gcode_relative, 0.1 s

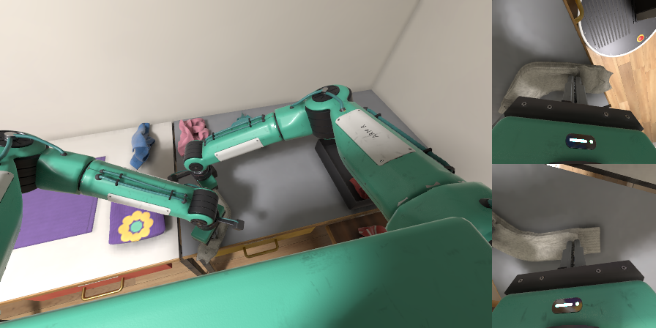R 526 44 819, 0 0 -100, 92 40 0, 3. L 366 42 819, 1 -1 -100, -80 60 -1, 2. Base. Head -12 54. Camera 128 -15 1512, 57 -12 -81, -21 -98 0

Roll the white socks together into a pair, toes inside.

T1 G91 G1 X0.5 Y0.0 Z-0.4 A0.0 B0.0 C0.0 S18.2
T2 G91 G1 X-0.4 Y0.2 Z-0.7 A0.0 B0.0 C-0.7 S11.9
